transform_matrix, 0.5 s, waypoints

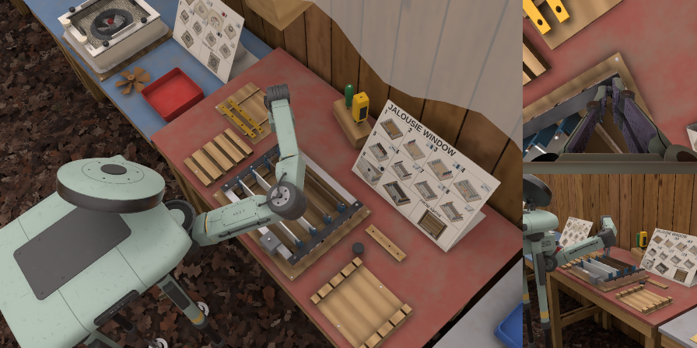R 717 94 78, 1 0 -100, 87 -49 0, 8. Base. Camera 140 -767 1520, 25 47 -85, 77 -63 -12
matrix: 0.491 0.871 0.006 0.717 0.871 -0.491 0.004 0.094 0.007 0.003 -1.000 0.078; gripper: 0.008
base: 0.000 0.000 0.000

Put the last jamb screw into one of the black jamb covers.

matrix: 0.491 0.871 -0.004 0.717 0.871 -0.491 -0.001 0.094 -0.003 -0.003 -1.000 0.077; gripper: 0.022
